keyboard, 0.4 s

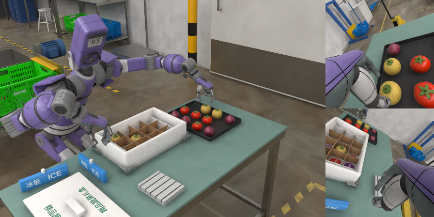R -267 673 1056, 0 100 0, 91 0 42, 14, tips 15 32 124, 21 62 125, 4 62 125, -13 62 122. L 215 822 1682, 0 100 -9, -95 3 32, 33, tips 15 -14 125, 15 -80 125, 6 -44 74, -10 -40 66. Base. Camera 905, -2 46 89, 100 4 0

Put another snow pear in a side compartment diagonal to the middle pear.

R> x1 L> f35 s2 z7 thumb 0 2 0 index 0 -1 0
